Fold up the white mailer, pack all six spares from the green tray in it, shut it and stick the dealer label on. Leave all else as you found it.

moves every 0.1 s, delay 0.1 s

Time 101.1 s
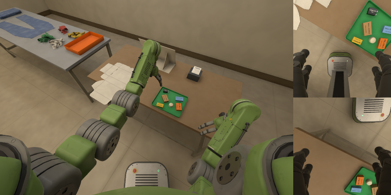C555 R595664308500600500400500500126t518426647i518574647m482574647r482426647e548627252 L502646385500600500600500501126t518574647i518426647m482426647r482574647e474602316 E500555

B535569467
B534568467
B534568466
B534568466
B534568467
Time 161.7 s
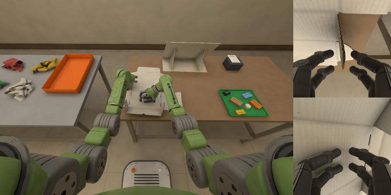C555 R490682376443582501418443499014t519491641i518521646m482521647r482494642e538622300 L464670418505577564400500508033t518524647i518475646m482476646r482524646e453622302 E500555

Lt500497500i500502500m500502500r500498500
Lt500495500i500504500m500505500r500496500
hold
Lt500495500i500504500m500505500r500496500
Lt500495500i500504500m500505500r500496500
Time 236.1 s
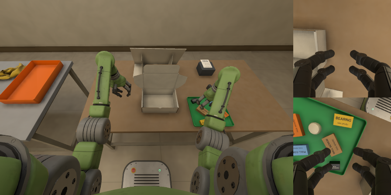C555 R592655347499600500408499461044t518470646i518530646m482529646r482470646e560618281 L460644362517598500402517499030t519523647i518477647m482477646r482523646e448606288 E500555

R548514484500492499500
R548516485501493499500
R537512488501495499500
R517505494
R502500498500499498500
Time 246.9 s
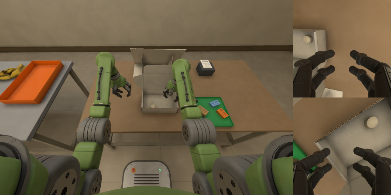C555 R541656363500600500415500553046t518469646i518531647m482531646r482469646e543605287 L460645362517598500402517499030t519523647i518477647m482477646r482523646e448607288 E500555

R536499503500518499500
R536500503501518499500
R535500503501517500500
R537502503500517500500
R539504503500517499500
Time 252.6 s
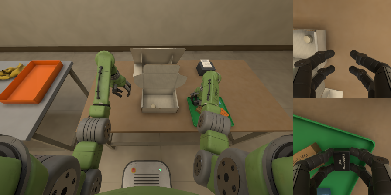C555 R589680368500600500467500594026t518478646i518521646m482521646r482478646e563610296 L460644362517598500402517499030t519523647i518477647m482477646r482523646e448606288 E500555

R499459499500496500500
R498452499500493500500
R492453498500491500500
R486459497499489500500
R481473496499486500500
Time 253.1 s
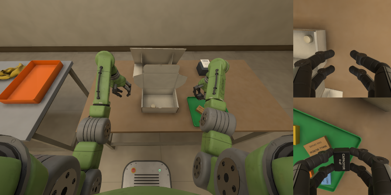C555 R587657368501600501456500590026t518478646i518521646m482521646r482478646e562602295 L460644362517598500402517499030t519523647i518477647m482477646r482523646e448606288 E500555

R478485496499484501500
R474494495499482501500e490504497 Le500499501
R472496495500482500500
R470498494500482500500
R470499494499482500500
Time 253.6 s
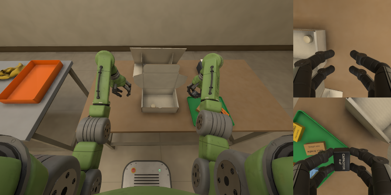C555 R574651366501600501431500572026t518478646i518521646m482521646r482478646e557601292 L460643362517598500402517499030t519523647i518477647m482477646r482523646e448605288 E500555

R470500494499482500500
R469500495500483501500
R470499495500483501500
R470500494499482500500
R471500494500482500500
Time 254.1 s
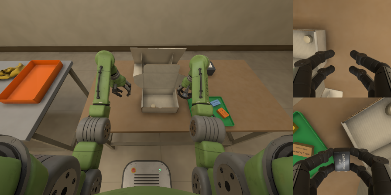C555 R558651364501600500411500545026t518478646i518521646m482521646r482478646e550602288 L460643362517598500402517499030t519523647i518477647m482477646r482523646e448605288 E500555

R471501494500482501500
R465502494500483501500
R458503493500483500500
R455505492500482500500
R458506493499483500500
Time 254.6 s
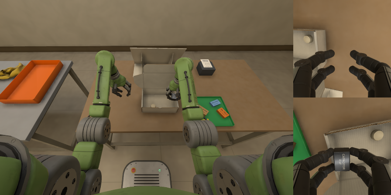C555 R539653361501600500401501513026t518478646i518521646m482521646r482478646e544604285 L460643362517598500402517499030t519523647i518477647m482477646r482523646e448605288 E500555

R474504495499490500500
R491501497500497501500
hold
hold
hold
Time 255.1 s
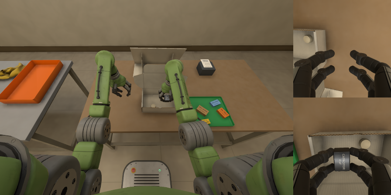C555 R529654359500600500400500500026t518478646i518521646m482521646r482478646e540605284 L460643362517598500402517499030t519523647i518477647m482477646r482523646e448605288 E500555

hold
hold
R501499499
hold
hold
hold
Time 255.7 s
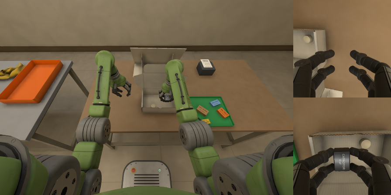C555 R530654359500600500400500501026t518478646i518521646m482521646r482478646e541605284 L460643362517598500402517499030t519523647i518477647m482477646r482523646e448605288 E500555

R500515499
R500532499
R500538499
R500537499
R501534499
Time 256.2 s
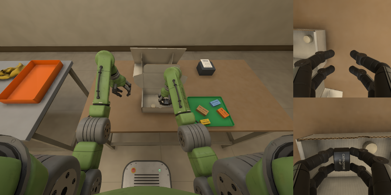C555 R530667359500600499400500501026t518478646i518521646m482521646r482478646e541611284 L460643362517598500402517499030t519523647i518477647m482477646r482523646e448605288 E500555

R501531499
R500523499
R500515499t500510496i500486495m500486495r500514495
R500506499t500503499i500495499m500495499r500505499
Rt500499500i500501500m500501500r500499500
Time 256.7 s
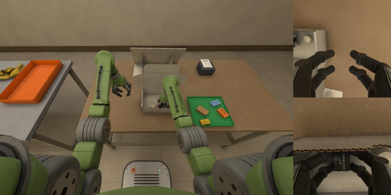C555 R530680359500600500400500501027t518478646i518521646m482521646r482478646e541617283 L460643362517598500402517499030t519523647i518477647m482477646r482523646e448605288 E500555

Rt500499500i500501500m500501500r500499500
Rt500498500i500502500m500502500r500498500
R500500499t500498500i500502500m500502500r500498500
Rt500495500i500506500m500506500r500495500
hold
Rr500496500
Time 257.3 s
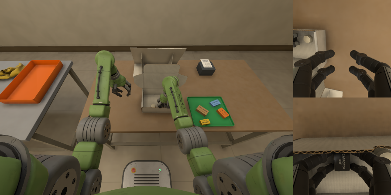C555 R530681359500600500400500501033t518475646i518524647m482524646r482475646e541618283 L460643362517598500402517499030t519523647i518477647m482477646r482523646e448605288 E500555

hold
Rt500499500i500501500
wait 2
R500480499e500496502
R500460499e500489503
R500452499
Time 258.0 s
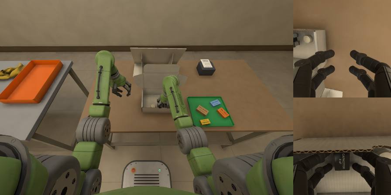C555 R530678359500600500400500501042t518471646i518529647m482529646r482471646e541617283 L460643362517598500402517499030t519523647i518477647m482477646r482523646e448605288 E500555

R502454498500499500500t500497500i500503500m500503500r500497500
R511461497500496500500t500491500i500509500m500509500r500491500
R523470496500492500500t500490500i500510500m500510500r500490500
R535483495501487501500t500493500
R543494493502484501500
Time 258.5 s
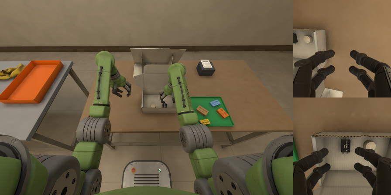C555 R535657359500600501400500494056t518463646i518535647m482535647r482465647e543609282 L461644362518598500402518499030t519523647i518477647m482477646r482523646e448606288 E500555

R548498492502483501500
R548499492502483501500
R547499492503483500500
R547500493503483500500
R546501493503482500500
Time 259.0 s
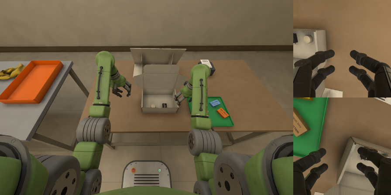C555 R559655355496600505407499464062t518461646i518539647m482539646r482461646e550613278 L460644362517598500402517499030t519523647i518477647m482477646r482523646e448606288 E500555

R546503493503483500500
R546507492502486500500
R548510492502489500500
R548513492502490500500
R544515493502490500500
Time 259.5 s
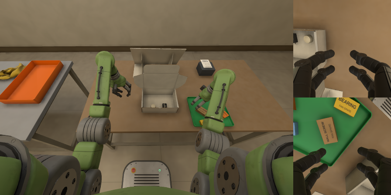C555 R585658352492599508421499439062t518461646i518539647m482539646r482461646e559616279 L460644362517598500402517499030t519523647i518477647m482477646r482523646e448606288 E500555

R527510495501494499500e512508504
R509502498e504505501
R499499499e500502500
Re500500500
hold
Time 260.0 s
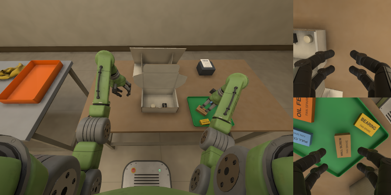C555 R597662350492599509427500432062t518461646i518539647m482539646r482461646e564618280 L460643362517599500401517499030t519523647i518477647m482477646r482523646e447605288 E500555

hold
hold
hold
R499499499
hold
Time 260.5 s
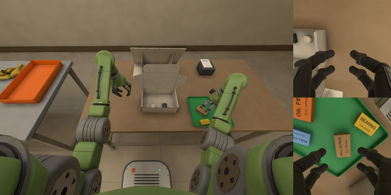C555 R597662350492599509427500432062t518461646i518539647m482539646r482461646e564618280 L460643362517598500402517499030t519523647i518477647m482477646r482523646e448605288 E500555

hold
R499499499
R498508499500498500500
R497522499500496500500
R497530498500496500500
R498528498500497500500
R499523499
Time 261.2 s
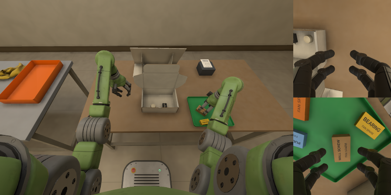C555 R596668350492599508429500429062t518461646i518539647m482539646r482461646e564622279 L460643362517598500402517499030t519523647i518477647m482477646r482523646e448605288 E500555

R499521499
R499515499
R499506499
hold
hold
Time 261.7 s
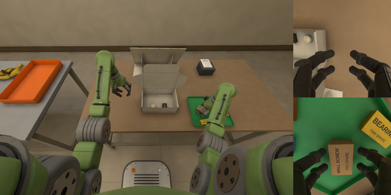C555 R596679350491599508431500428062t518461646i518539647m482539646r482461646e563626279 L460643362517598500402517499030t519523647i518477647m482477646r482523646e448605288 E500555

Rt500505500i500495500m500495500r500505500
hold
Rt500505500i500495500m500495500r500505500
Rt500505500i500495500m500495500r500505500
Rt500505500i500495500m500495500r500505500
Rt500505500i500495500m500495500r500505500
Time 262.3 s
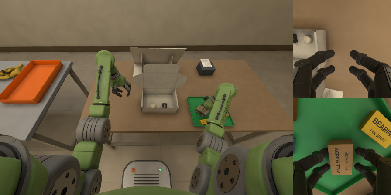C555 R596679350491599508431500428050t518467646i518533647m482533647r482467647e563626278 L460643362517598500402517499030t519523647i518477647m482477646r482523646e448605288 E500555

Rt500505500i500495500m500495500r500505500
Rt500505500i500495500m500495500r500505500
Rt500499500i500499500m500495500r500505500
Rt500503499i500494499m500495499r500505499
Rt500509498i500486497m500487497r500513497
Rt500515496i500479494m500480494r500520494
Rm500480494r500521494
hold
Ri500480494r500520494
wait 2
R500483499
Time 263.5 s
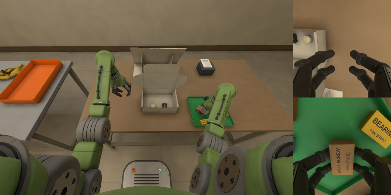C555 R596679350492599508431500428039t518472646i518528647m482528647r482472647e563626278 L460643362517598500402517499030t519523647i518477647m482477646r482523646e448605288 E500555

R499466499501501500500
R499454499501503500500
R496448500500505500500
R485451504499508500500
R472460508499511500500
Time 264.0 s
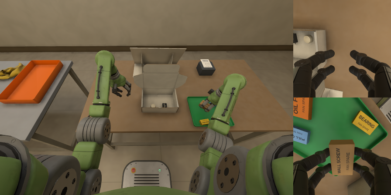C555 R595662350492599509428501431039t518472646i518528647m482528647r482472647e563619279 L460643362517598500402517499030t519523647i518477647m482477646r482523646e448605288 E500555

R458476512499513501500
R449490515500514501500
R446497516500515500500
R446498515500515500500
R446498515500514501500
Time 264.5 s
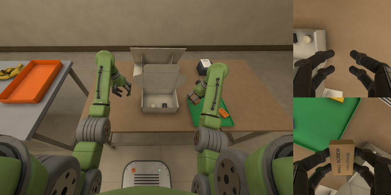C555 R571651358496599511412501453039t518472646i518528647m482528647r482472647e555612280 L460643362517598500402517499030t519523647i518477647m482477646r482523646e448605288 E500555

R447500515500514501500
R447499516501514501500
R447499516501513501500
R447500515500513500500
R448501515500513500500
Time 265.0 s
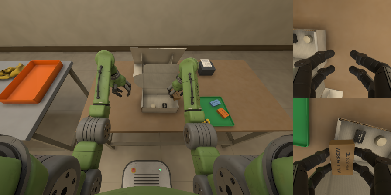C555 R542651367498599511403501478039t518472646i518528647m482528647r482472647e546609284 L460643362517598500402517499030t519523647i518477647m482477646r482523646e448605288 E500555

R448503515501511501500
R448503515501509501500
R449504515501509501500
R453504514501509501500
R471502508
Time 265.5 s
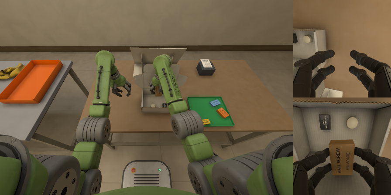C555 R516653375500599511400501496039t518472646i518528647m482528647r482472647e534605294 L460643362517598500402517499030t519523647i518477647m482477646r482523646e448605288 E500555

R490500502
R501499499
hold
hold
hold
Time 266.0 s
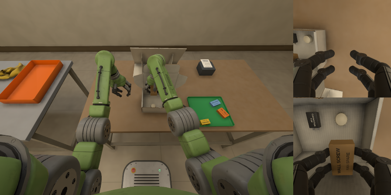C555 R508654377500599512400500500039t518472646i518528647m482528647r482472647e531604297 L460643362517598500402517499030t519523647i518477647m482477646r482523646e448605288 E500555

R501500499
R502499499
R502499499
hold
hold
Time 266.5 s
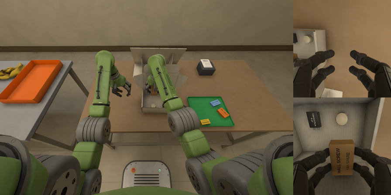C555 R509654377500599512400500500039t518472646i518528647m482528647r482472647e531604296 L461643362517598500402517499030t519523647i518477647m482477646r482523646e448605288 E500555

hold
R500515499
R500531499
R501537498
R501535499
R501533499
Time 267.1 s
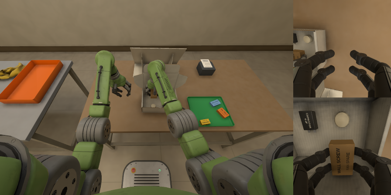C555 R509665377500599512400500500039t518472646i518528647m482528647r482472647e531608296 L461643362517598500402517499030t519523647i518477647m482477646r482523646e448605288 E500555

R500529499
R500522498
R500515498t500510498i500485496m500485496r500515496
R500507499t500503499i500495499m500495499r500505499
Rt500499500i500501500m500501500r500499500
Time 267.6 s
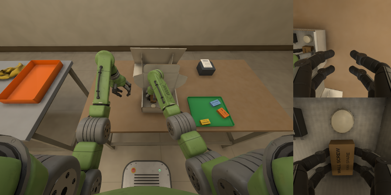C555 R509679377500599512400500500040t518472646i518528647m482528647r482472647e531614296 L460643362517598500402517499030t519523647i518477647m482477646r482523646e448605288 E500555

Rt500499500i500501500m500501500r500499500
Rt500498500i500502500m500502500r500498500
Rt500498500i500502500m500502500r500498500
Rt500494500i500506500m500506500r500494500
Ri500506500m500506500
hold
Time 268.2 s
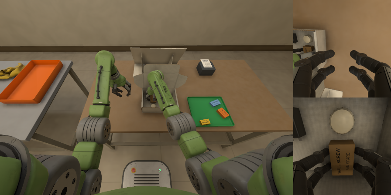C555 R509680377500599512400500500050t518467646i518533647m482533647r482467647e531614296 L460643362517598500402517499030t519523647i518477647m482477646r482523646e448605288 E500555

Ri500502500
hold
hold
R501478499
R501457499
R501449499
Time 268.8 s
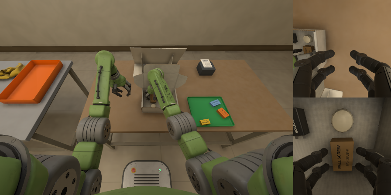C555 R509674377500599512400500500055t518464646i518536647m482536647r482464647e531613295 L460643362517598500402517499030t519523647i518477647m482477646r482523646e448605288 E500555

R505452498500501500500t500501500i500499500m500499500r500501500
R519462497499507500500
R535476495499512500500
R547488495499516500500
R553496494500518500500
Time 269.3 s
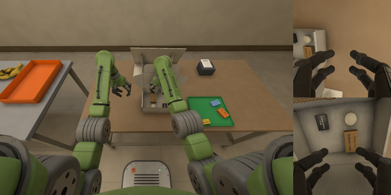C555 R520655376501599512401500512054t518465646i518535647m482535647r482465647e535605294 L461643362518598500402518499030t519523647i518477647m482477646r482523646e448605288 E500555

R556499493500519499500
R555499493499518499500
R555499494499518500500
R555499494500519500500
R554500493500519499500
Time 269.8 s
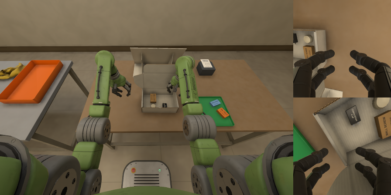C555 R550654374505599511411499546054t518465646i518535647m482535647r482465647e545605291 L460643362517598500402517499030t519523647i518477647m482477646r482523646e448605288 E500555

R554499494500518499500
R555499494500518499500
R554499494500518499500
R553500494500518499500
R554501494500518499500
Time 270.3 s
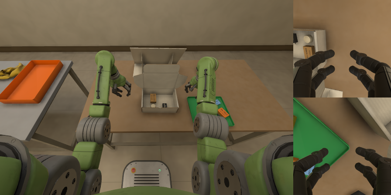C555 R579654371509599508432500573054t518465646i518535647m482535647r482465647e555604291 L460643362517598500402517499030t519523647i518477647m482477646r482523646e448605288 E500555

R554505493500515499500
R554507493501512499500
R553508494501511499500
R553509494501510499500
R553510494500510499500
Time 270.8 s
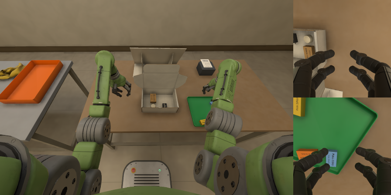C555 R609658368510599505453500588054t518465646i518535647m482535647r482465647e567602294 L460643362517598500402517499030t519523647i518477647m482477646r482523646e448605288 E500555

R549509494500510499500
R530505496501506499500
R509501498
hold
hold
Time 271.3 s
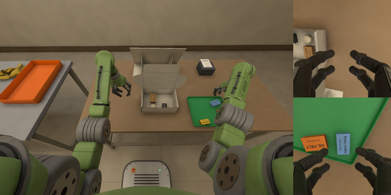C555 R626662366511599504463500593054t518465646i518535647m482535647r482465647e577600298 L460643362517599500402517499030t519523647i518477647m482477646r482523646e447605288 E500555

Re501510503
hold
R500508500t500498500i500502500m500502500r500498500
R501523501
R500531501
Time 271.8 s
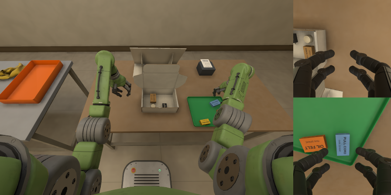C555 R626665366512599504463500593055t518465646i518536647m482536647r482465647e577602298 L460643362517598500402517499030t519523647i518477647m482477646r482523646e448605288 E500555

R500529500
R499526500
R499522499
R499515499
R499506499
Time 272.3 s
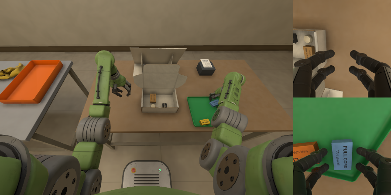C555 R626679367511599504463500593057t518463646i518537647m482537647r482463647e578607299 L460643362517598500402517499030t519523647i518477647m482477646r482523646e448605288 E500555

hold
hold
Rt500505500i500495500m500495500r500505500
hold
Rt500505500i500495500m500495500r500505500
Rt500505500i500495500m500495500r500505500
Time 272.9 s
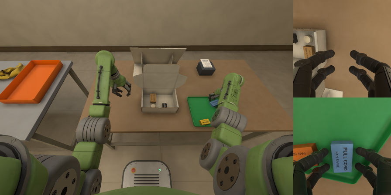C555 R626680367512599505463500593051t518467647i518534647m482534647r482466647e578608299 L460643362517598500402517499030t519523647i518477647m482477646r482523646e448605288 E500555

Rt500505500i500495500m500495500r500505500
Rt500505500i500495500m500495500r500505500
Rt500505500i500495500m500495500r500505500
Rt500505500i500495500m500495500r500505500
Rt501500500i500495500m500495500r500505500
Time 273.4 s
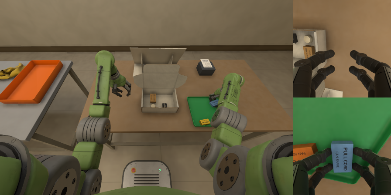C555 R626680367512599505463500593039t518473647i518528647m482528647r482473647e578608299 L460643362517598500402517499030t519523647i518477647m482477646r482523646e448605288 E500555

Rt500503499i500495499m500495499r500505499
Rt500508497i500487496m500487496r500512496
Rt500515495i500480493m500481493r500520493
Ri500480493m500480493r500521493
hold
hold
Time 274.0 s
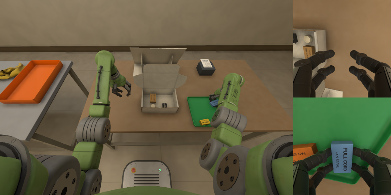C555 R626680367512599505463500593034t519475646i518525646m482525646r482475646e578608299 L460643362517598500402517499030t519523647i518477647m482477646r482523646e448605288 E500555

hold
hold
R498498498
R497498498
R498498499
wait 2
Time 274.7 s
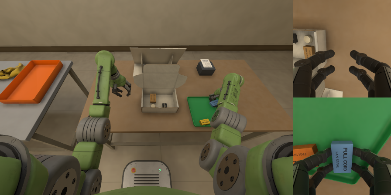C555 R626680367512599505463500593034t519475646i518525646m482525646r482475646e577608299 L460643362517598500402517499030t519523647i518477647m482477646r482523646e448605288 E500555

R499483499500499500500e500500500 Le500499502
R499466499500498500500
R499454498500496500500
R497449498500493500500
R489451500500490500500
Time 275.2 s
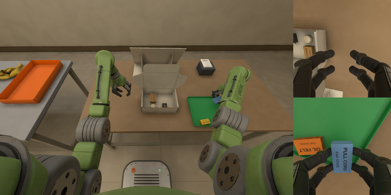C555 R625665367512599506459500591034t519475646i518525646m482525646r482475646e577606298 L460643362517598500402517499030t519523647i518477647m482477646r482523646e447605288 E500555

R479458502499488500500
R466473503499485500500
R456487504499482501500
R449496504499481501500
R446498504499481500500
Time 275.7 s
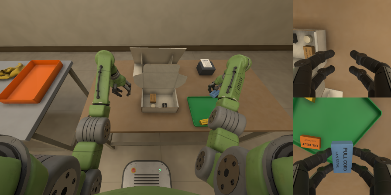C555 R609651369510599508436500577034t519475646i518525646m482525646r482475646e570601295 L460643362517598500402517499030t519523647i518477647m482477646r482523646e448605288 E500555

R446499504500481500500
R446499504500481501500
R446499505499481501500
R446499505499481500500
R446500505500481501500
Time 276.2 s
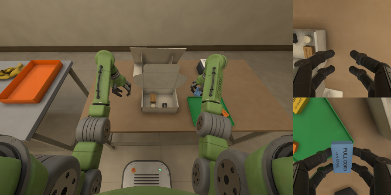C555 R581650372507599511413501550034t519475646i518525646m482525646r482475646e558604292 L460643362517598500402517499030t519523647i518477647m482477646r482523646e448605288 E500555

R447500505500481501500
R447501504500482500500
R447502504500484500500
R447503505500486501500
R447504505500487501500
